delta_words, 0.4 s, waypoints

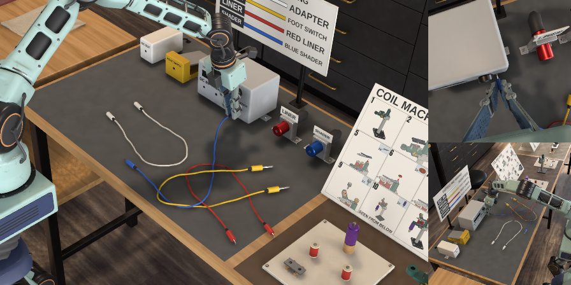R 102 1122 1563, 19 97 18, 69 0 -72, 11. Base. Camera 1175, 3 62 78, 100 -5 0

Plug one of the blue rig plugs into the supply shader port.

R right 5 away 4 ccw 1 close 11 B500500500
